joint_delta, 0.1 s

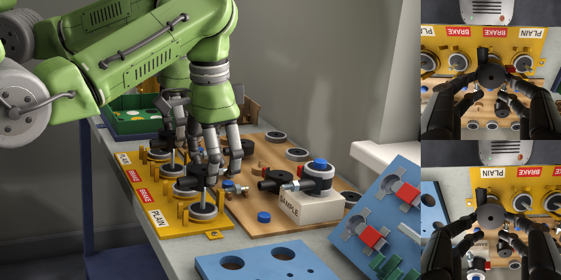R joints -13 -38 55 97 125 139 50, 375 -133 82, 11 1 -99, 0 100 1, 43, tips 18 -29 147, 18 30 146, -18 21 145, -18 -21 145. L joints -31 -30 57 88 122 140 65, 378 35 82, 11 0 -99, 1 100 1, 42, tips 18 29 147, 18 -29 146, -18 -20 145, -18 20 145. Torso joints 722. Base. Camera 60 -878 442, 35 86 -36, 93 -36 5

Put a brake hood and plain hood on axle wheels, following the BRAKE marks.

R500497499499503494505485t500506499i500491498m500500500r500500500 L499501493504506497505485t500494499i500510498m500500500r500500500 B500500500
